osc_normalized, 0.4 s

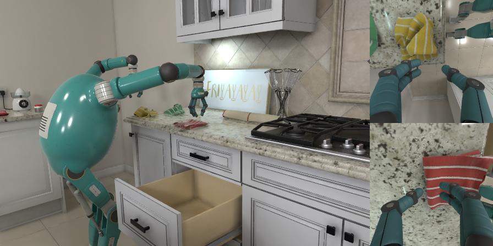R 515 -350 974, -3 -1 -100, -100 0 3, 32, tips 0 -25 146, 12 24 147, -12 24 147. L 397 182 1058, 0 -1 -100, -100 8 0, 41, tips 0 30 145, 12 -28 147, -12 -29 146. Base. Camera -540 -1646 1242, 58 79 -19, 80 -60 -3

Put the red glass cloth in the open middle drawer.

[-0.123, -0.081, 0.003, 0.000, 0.000, 0.000, 0.49, 0.000, 0.000, 0.000, 0.000, 0.000, 0.000, 0.000, 0.000, 0.000, 0.000, 0.000, 0.000, 0.000, 0.000, 0.000, 0.35, 0.000, 0.000, 0.000, 0.000, 0.000, 0.000, 0.000, 0.000, 0.000, 0.126, 0.084, 0.000]
